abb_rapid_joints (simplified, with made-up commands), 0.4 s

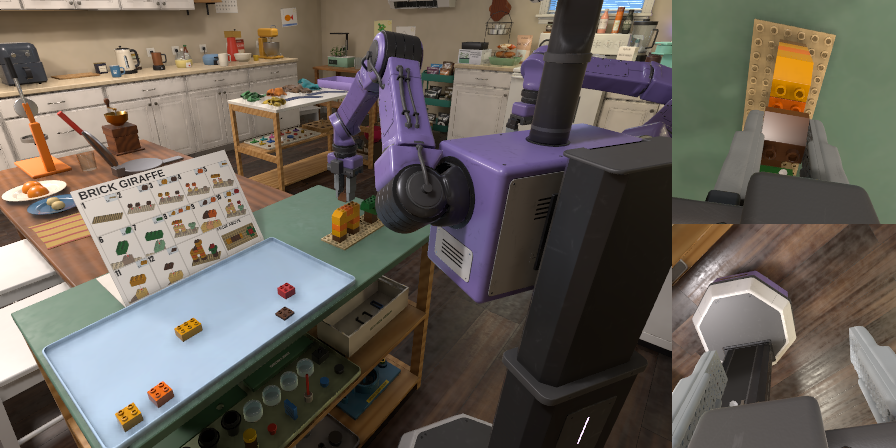R joints 155 70 51 129 79 119 -167, 355 -260 291, 0 0 -100, 0 -100 0, 94. L joints 140 -13 -1 88 29 -61 135, 554 180 147, 0 0 -100, 87 49 0, 31. Torso joints 688. Base. Camera -465 564 618, 84 -29 -46, -34 -94 -2
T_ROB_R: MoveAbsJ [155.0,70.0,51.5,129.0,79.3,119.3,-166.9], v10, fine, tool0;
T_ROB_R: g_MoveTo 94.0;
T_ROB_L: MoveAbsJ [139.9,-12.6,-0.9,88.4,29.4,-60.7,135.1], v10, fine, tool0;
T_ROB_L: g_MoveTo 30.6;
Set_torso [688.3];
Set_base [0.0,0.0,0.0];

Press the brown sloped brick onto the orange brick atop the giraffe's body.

T_ROB_R: MoveAbsJ [154.9,70.0,51.4,128.9,79.3,119.3,-166.9], v10, fine, tool0;
T_ROB_L: MoveAbsJ [138.8,-12.0,-0.2,87.2,28.0,-60.3,136.2], v20, fine, tool0;
T_ROB_L: g_MoveTo 21.3;
Set_base [0.1,-0.1,0.0];
